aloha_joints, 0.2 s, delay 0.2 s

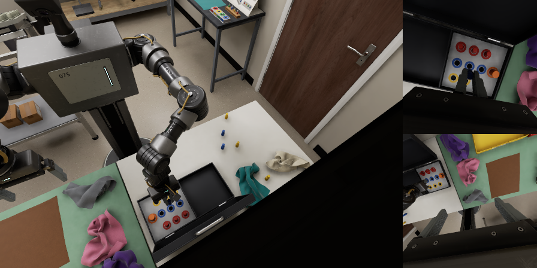R joints 143 8 -132 79 -73 57 148, 547 -175 1303, 0 0 -100, 0 -100 0, 110. L joints 93 12 -103 79 -74 -9 163, 628 119 962, 25 3 -97, 10 -99 0, 13. Torso joints 789. Base. Camera 880 98 1835, -47 28 -84, 45 89 5
[1.618, 0.216, -1.798, 1.386, -1.292, -0.164, 2.846, 0.12, 2.500, 0.145, -2.311, 1.376, -1.277, 0.995, 2.591, 1.00, 0.789, 0.000, 0.000, 0.000]

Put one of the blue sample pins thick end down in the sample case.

[1.550, 0.090, -1.826, 1.220, -1.228, -0.176, 2.767, 0.09, 2.502, 0.142, -2.313, 1.371, -1.279, 1.001, 2.588, 1.00, 0.788, 0.000, 0.000, 0.000]
